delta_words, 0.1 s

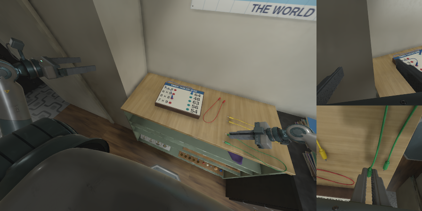R 451 627 242, -52 80 29, -46 2 -89, 11. L -367 298 485, 57 36 74, 80 -4 -59, 128. Base. Camera 1471, 0 80 60, 100 0 0

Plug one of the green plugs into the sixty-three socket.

R left 17 up 48 away 20 tipaway 5 ccw 4 tipright 6 close 11 L right 0 B500500500
